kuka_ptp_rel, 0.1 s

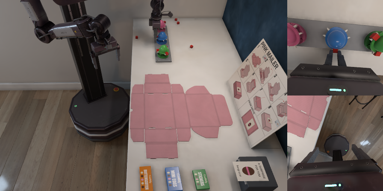R joints 3 -2 -36 110 -1 -113 37, 375 1 985, 0 0 -100, 0 -100 0, 110. L joints -9 102 -67 119 -15 -15 -21, 144 434 861, -1 -1 -100, 87 -50 0, 15. Torso joints 869. Base. Camera 1199 -263 1698, -57 33 -75, 50 86 -1

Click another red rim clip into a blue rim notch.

R: PTP_REL {A1 0.14, A2 -0.08, A3 -0.07, A4 -0.21, A5 0.01, A6 0.00, A7 0.07}
L: PTP_REL {A1 0.12, A2 -0.09, A3 0.21, A4 -0.64, A5 -0.32, A6 0.63, A7 -0.05}
L: GRIP(0.0)
SET_base({forward -0.2, left -0.3, turn_left 0.02})
